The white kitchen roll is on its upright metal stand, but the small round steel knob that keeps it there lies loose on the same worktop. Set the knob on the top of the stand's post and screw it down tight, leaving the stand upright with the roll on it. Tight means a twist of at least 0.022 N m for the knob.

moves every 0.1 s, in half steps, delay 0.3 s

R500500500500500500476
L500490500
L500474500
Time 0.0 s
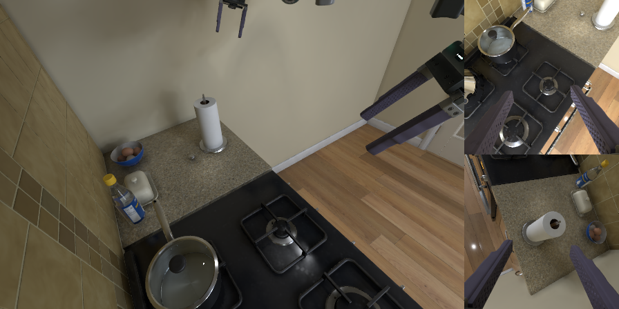C542 R491553495474582449406466492080e557526527 L553557328444581520529497596080e628498350

L500454500
L500438500
L500436500
L500446500
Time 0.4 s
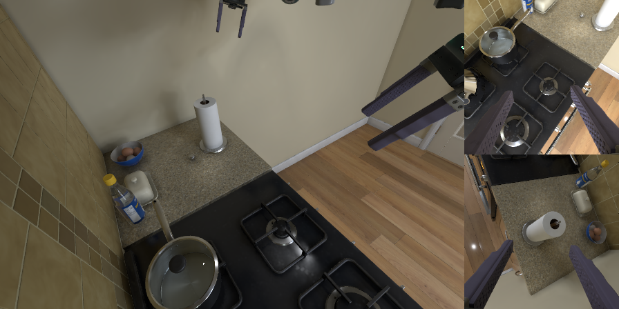C542 R491553495474582449406466492069e557526527 L553553328444581519529497596080e629495349

L501466502
L500484500
L500496500
hold
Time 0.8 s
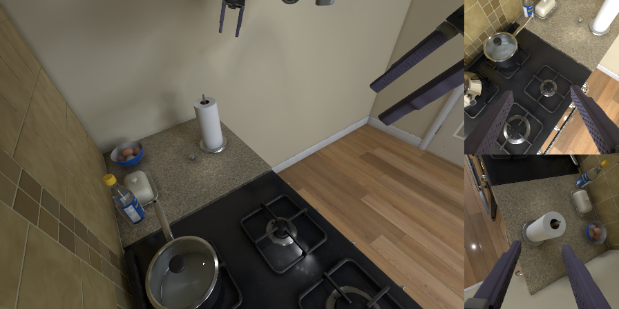C542 R491553495474582449406466492056e557526527 L553543327444581519529497596080e630488349

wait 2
R499502498500498500500
R496506493501494502500
R492510486502490506500
R489516478502484508500e488512487
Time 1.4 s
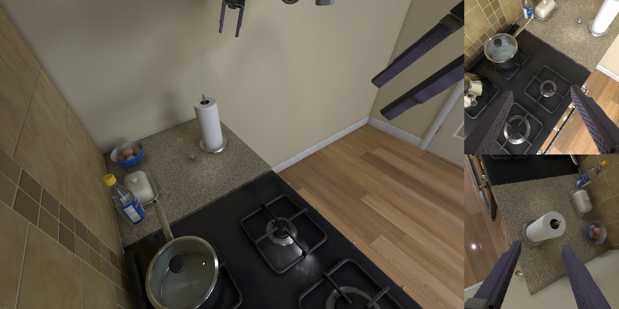C542 R491553495474582449406466492056e557526527 L553541328444581520529497596080e631487348

R486522469503478510500e482516480
R484526459506470513500e474518476
R481528451507464517500e472518475
R478532442508458519500e466520470
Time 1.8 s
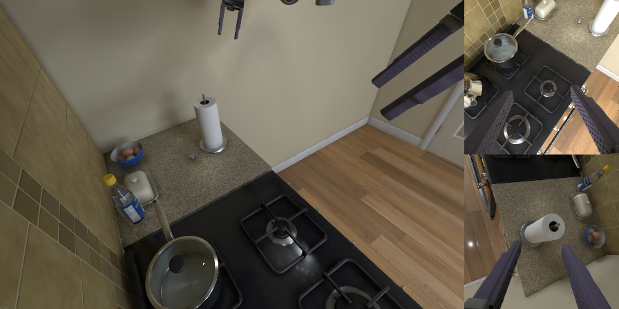C542 R489556491476582448408463484056e555528524 L553541328444581520529497596080e631487348

R476534434511452522500e462518465
R476534426514444527500e457518463
R476532420515438531500e456516459
R476530413519434534500e453514456
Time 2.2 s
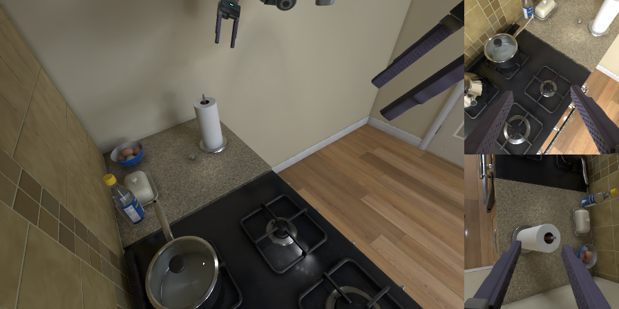C542 R485562481480582446421455459056e548532519 L553541328444581519529497596080e631487348

R474526407522428537500e448508453
R474524406525422543500e445504450
R472518408527416548500e445500450
R471512411532410551500e447496447
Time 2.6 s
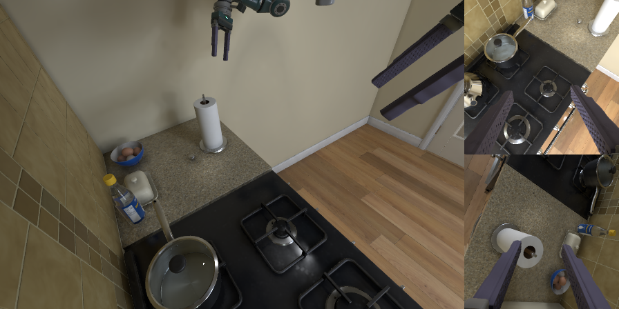C542 R481568467485584448451448430056e541534512 L553541328444581519529497596080e631487348

R468506416537408554500e444490446
R465500419540406557500e447484447
R466496429544404558500e450480450
R471496440552400555500e452476452
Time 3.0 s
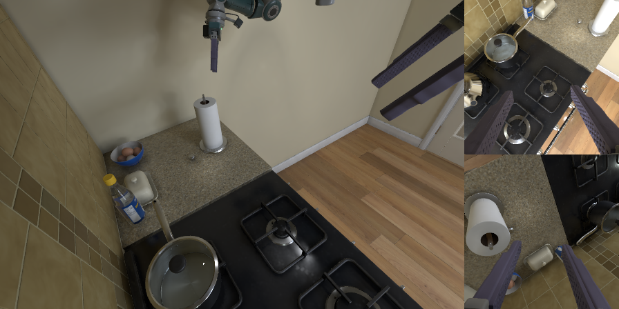C542 R476572448485589457514459410056e530534502 L553542328444581519529497596080e631487348

R479502456559398549500e457472454
R483506472565398543500e461470460
R481504487570400538500e464470465
R474498497573406535500e467470466
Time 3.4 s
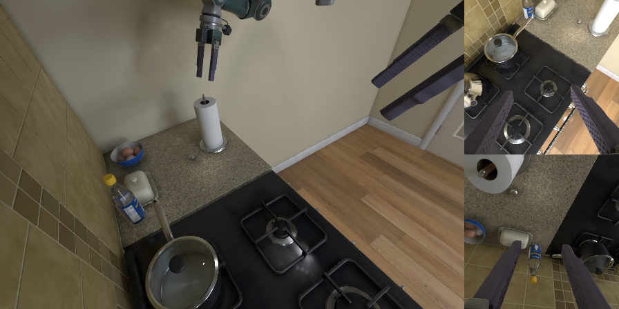C542 R469572434474592472577503436056e519530492 L553541328444581519529497596080e631487348

R466490506575412534500e470470469
R459482510574420530500
R455476516571430529500
R451470517568438526500
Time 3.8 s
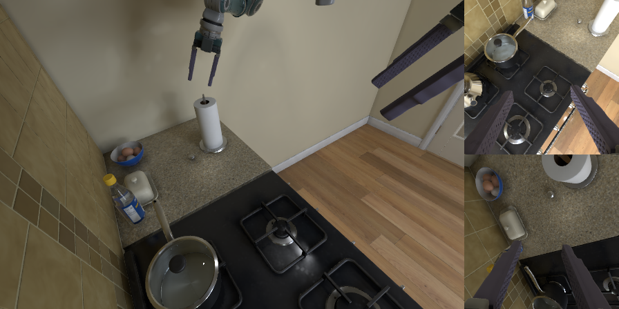C542 R465572430460591494591541508056e512524484 L553542328444581519529497596080e631487348

R453468518565448522500
R455464518561456521500
R461464516553464517500
R467466514544472516500
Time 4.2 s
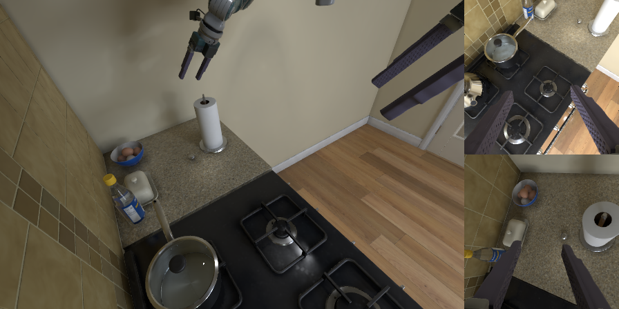C542 R456568433440579512563537569056e507518479 L553541328444581520529497596080e631487348

R472472511537480512500
R479478508528486508500
R487484504516492506500
R494492502507496502500
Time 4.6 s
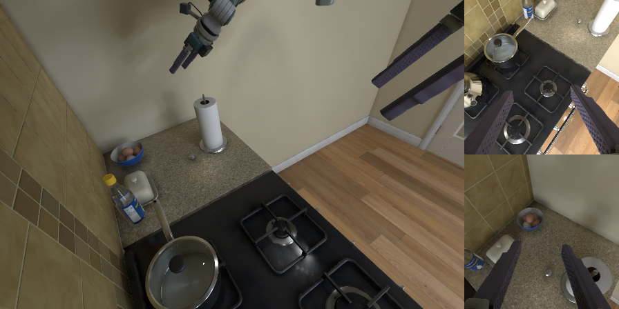C542 R448561436427564522538512592056e505514476 L553541328444581520529497596080e631487348

R498498501
hold
hold
hold
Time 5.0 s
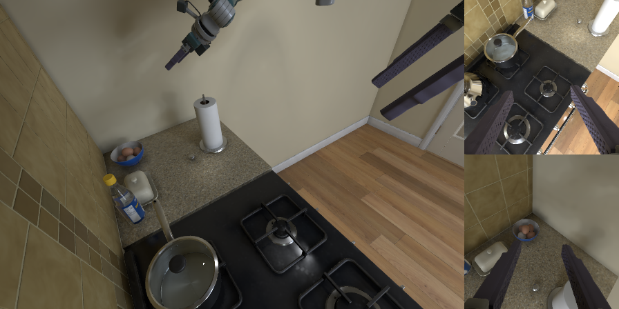C542 R445557437422558525531500595056e504513475 L553541328444581520529497596080e631487348

R500504500 L500504500
R500510500e499508498 L500510500e500510500
R500520500e499518498 L500518500e500518500
R500526500e498526501 L500526500e500526500
R500532500e500532500 L500532500e500532500
R500538500e500538500 L500538500e500538500
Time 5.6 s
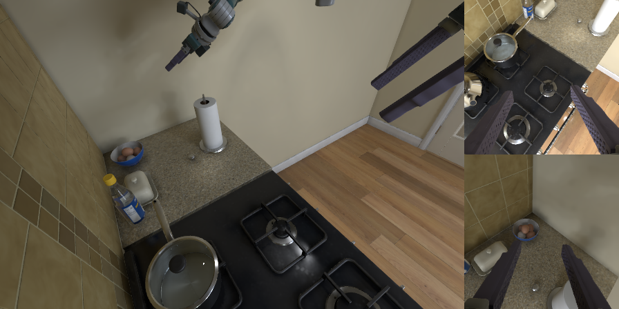C542 R445559437422558525531500595056e504513475 L553543328444581520529497596080e630488348

R500546500e501544498 L500546500e500544500
R500552500e501546498 L500552500e500550500
R500552500e501546498 L500552500e500550500
R500550500e501546498 L500548500e500548500
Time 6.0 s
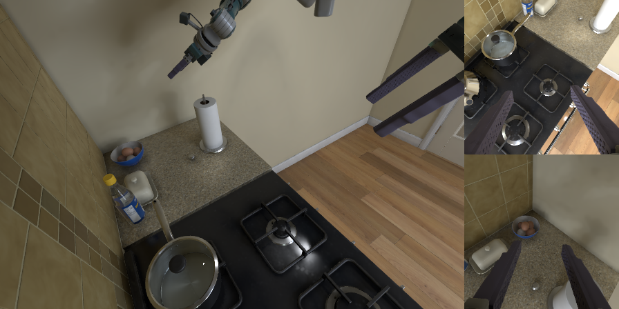C542 R445566437422558525531500595056e504519475 L553550328444581520529497596080e630494348

R500544500e500544500 L500544500e500544500
R500542500e500544500 L500542500e500542500
R500542500e500544500 L500544500e500544500
R500540500e500542500 L498540501e500542500
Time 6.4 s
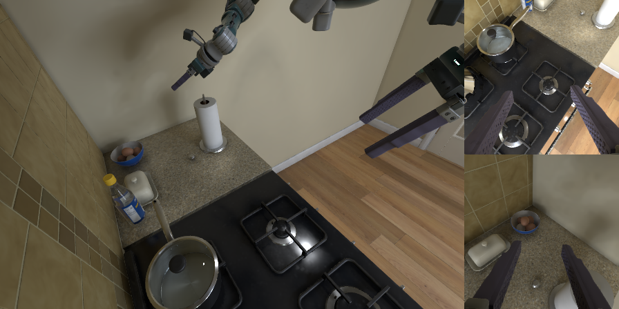C542 R445576437422558525531500595056e504528475 L553560328444581520529497596080e630504349

R500542500e500542500 L500542500e500542500
R500542500e500542500 L500542500e500542500
R500542500e500542500 L500542500e500542500
R500540500e500542500 L500540500e500540500
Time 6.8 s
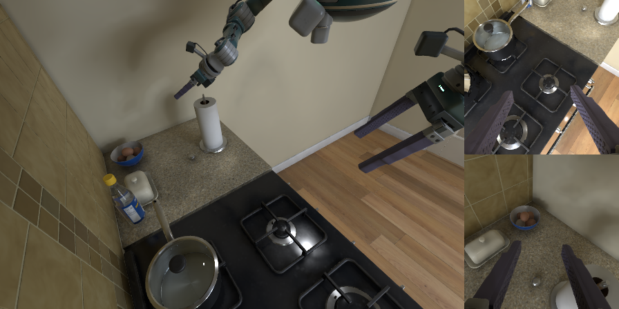C542 R445585437422558525531500595056e504539475 L552569328444581520529497596080e630514349

R500542500e500542500 L500542500e500542500
R500542500e500542500 L500540500e500542500
R500542500e500542500 L500542500e500542500
R500542500e500542500 L500542500e500542500
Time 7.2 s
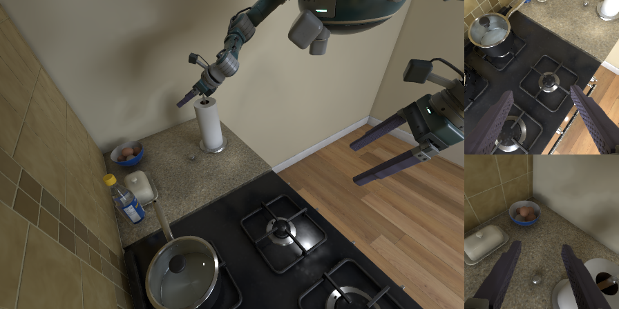C542 R445594437422558525531500595056e504548475 L553578328444581520529497596080e630523349

R500542500e500542500 L500544500e500542500
R500542500e500542500 L500542500e500542500
R500542500e500542500 L500542500e500542500
R500540500e498542501 L500538500e500540500
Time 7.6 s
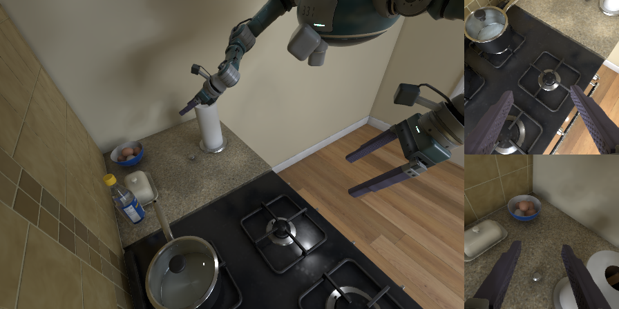C542 R445601437422558525531500595056e504554475 L553585328444581520529497596080e630529349

R500544500e500544500 L500544500e500544500
R500544500e500544500 L500544500e500544500
R500544500e500544500 L500544500e500544500
R500542500e498544501 L500542500e500542500
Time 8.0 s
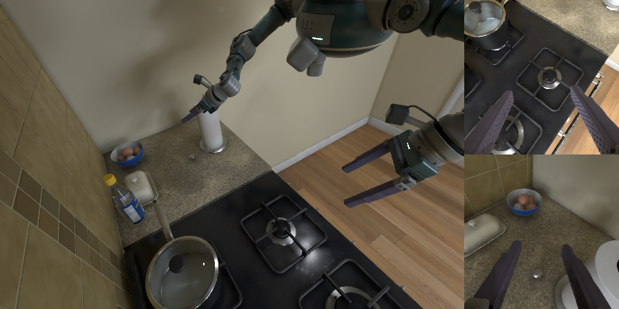C542 R445609437422558525531500595056e504562475 L553593328444581520529497596080e630537349

R500544500e500544500 L500544500e500544500
R500544500e500544500 L500544500e500544500
R500546500e500544500 L500546500e500546500
R500544500e500544500 L500546500e500544500
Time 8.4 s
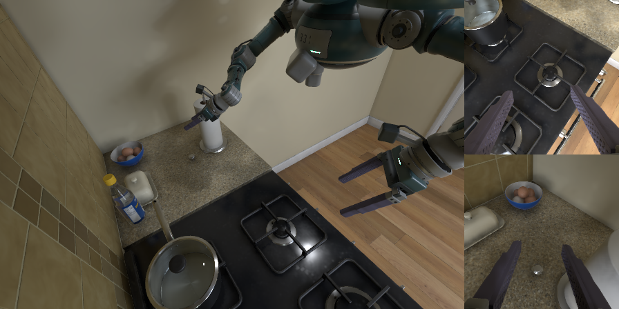C542 R445618437422558525531500595056e504571475 L553602328444581520529497596080e630546349

R500542500e500544500 L500542500e500542500
R500542500e500544500 L500540500e500542500
R500546500e500544500 L500544500e500544500
R500544500e500544500 L500544500e500544500
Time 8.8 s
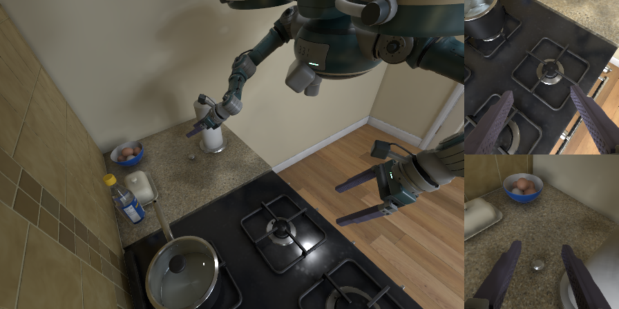C542 R445627437422558525531500595056e504580475 L553612328444581520529497596080e630555349

R500544500e500544500 L500546500e500546500
R500542500e500542500 L500542500e500542500
R500542500e500542500 L500542500e500542500
R500540500e500542500 L500540500e500540500
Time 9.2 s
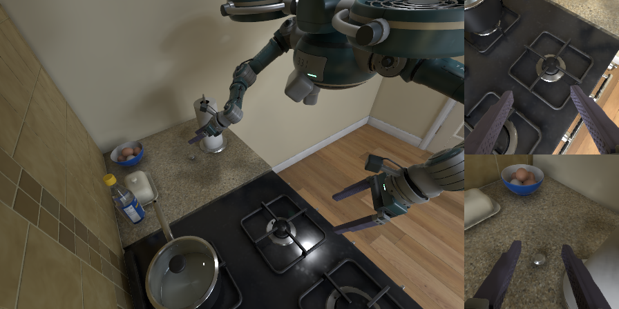C542 R445636437422558525531500595056e504589475 L553620328444581520529497596080e630564349

R500540500e500542500 L500542500e500542500
R500542500e500542500 L500542500e500542500
R500540500e498540501 L500538500e500540500
R500532500e496538501 L500530500e500534500
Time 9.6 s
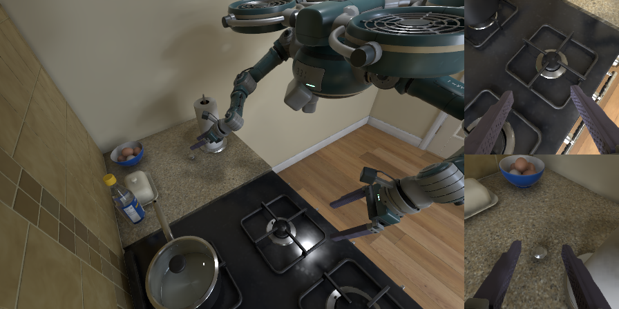C542 R445645437422558525531500595056e504599475 L553629328444581520529497596080e630574349

R500522500e496530501 L500524500e500526500
R500516500e498520501 L500516500
L500510500
L500504500
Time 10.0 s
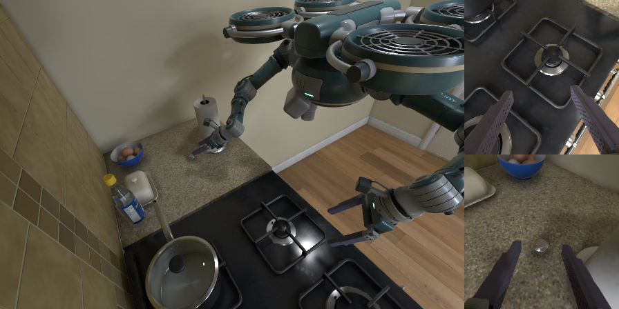C542 R445651437422558525531500595056e504605475 L553635328444581520529497596080e631580349

hold
hold
R498504501
R490514503
R483526505
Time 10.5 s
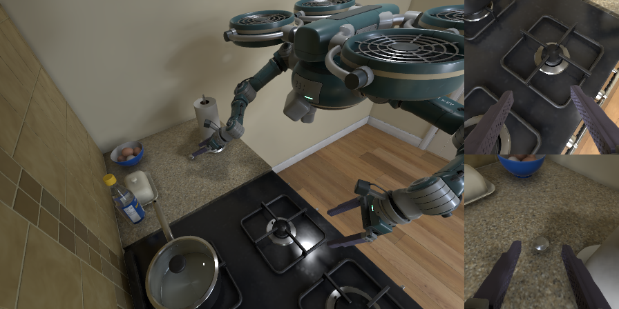C542 R445653437422558525531500595056e504608475 L553637328444581520529497596080e631582348

R473538508501500502500
R466544510
R464544511
R466540510
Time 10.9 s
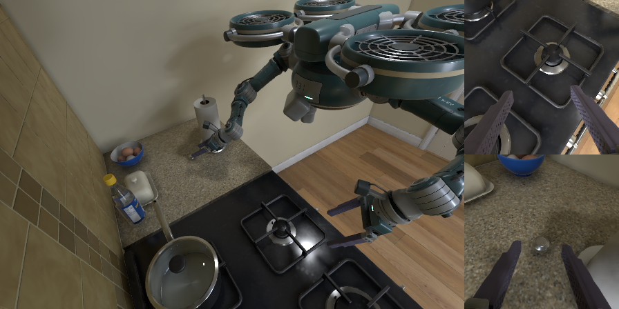C542 R443655438422558525531500595056e504608475 L553637328444581520529497596080e631582348

R471532509
R479522506
R489510503
hold
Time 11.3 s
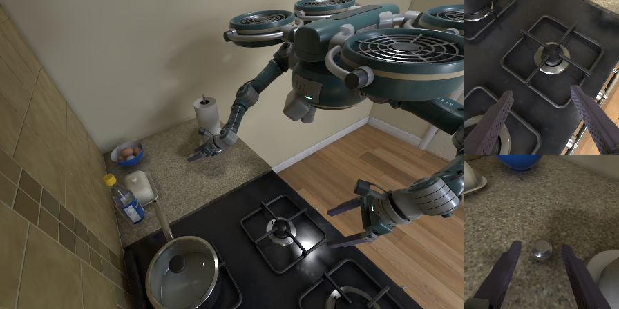C542 R435664440422557526531500595056e507610470 L553637328444581519529497596080e631582348

hold
R500500500500500500460
R500500500502500499460
R500500500500500500460
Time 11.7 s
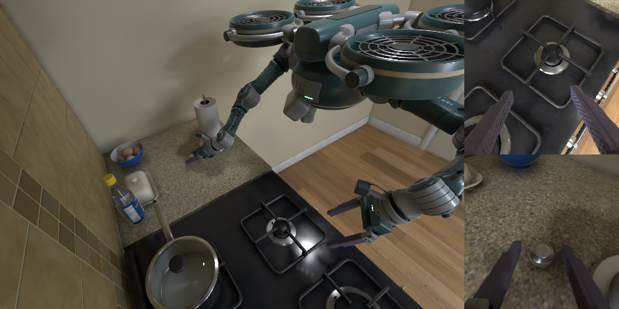C542 R433666441422557525531500595056e507610468 L553637328444581520529497596080e631582348

R500500500500500500500
R501502502500500500460
R500502500500500500463
hold
hold
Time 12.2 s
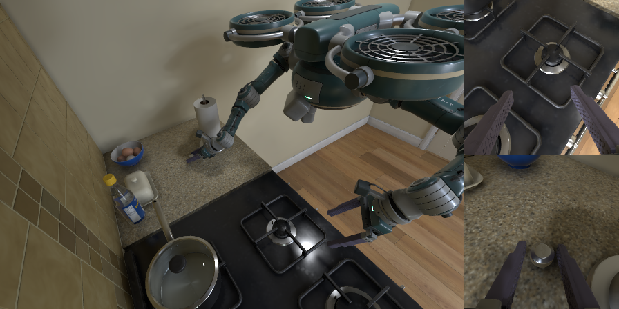C542 R433666441422557525531500595037e507609468 L553637328444581520529497596080e631582348

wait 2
R500498500 L500498500
R500490500e498490501 L500490500e500490500
R500478500e500478500 L500478500e500478500
R499464498e501464498 L500464500e500466500
R500456500e498456501 L500456500e500456500
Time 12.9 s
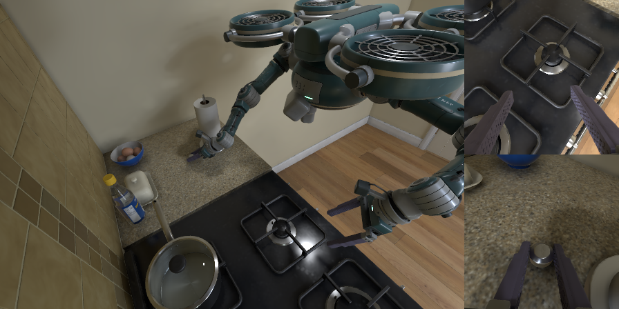C542 R433666441422557525531500595031e507609468 L553637328444581520529497596080e631582348

R500446500e495452506 L500446500e500448500
R500444500e495452506 L499446498e500448500
R500446500e497454503 L500448500e500450500
R501452502e498454501 L500452500e500452500
